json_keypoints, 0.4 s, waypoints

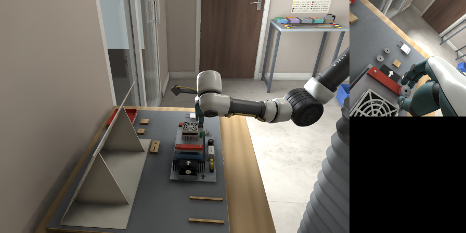R 467 -383 953, 0 0 -100, -22 -98 0, 22, tips 15 28 124, 24 65 125, 7 65 125, -10 41 63, -22 40 56. Base. Camera 703 396 1466, -15 -84 -52, -98 19 -2
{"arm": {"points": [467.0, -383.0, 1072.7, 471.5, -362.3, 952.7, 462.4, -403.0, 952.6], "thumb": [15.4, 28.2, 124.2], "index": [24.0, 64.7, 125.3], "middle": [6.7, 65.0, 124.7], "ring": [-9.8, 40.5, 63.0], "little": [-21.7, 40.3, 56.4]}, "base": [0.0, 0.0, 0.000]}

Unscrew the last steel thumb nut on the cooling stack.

{"arm": {"points": [467.6, -383.6, 1073.1, 468.6, -371.7, 953.1, 465.9, -394.4, 953.0], "thumb": [15.4, 35.8, 122.6], "index": [23.2, 58.9, 124.6], "middle": [5.8, 61.1, 124.1], "ring": [-9.7, 40.2, 64.5], "little": [-21.1, 38.9, 58.2]}, "base": [0.1, 0.0, 0.000]}
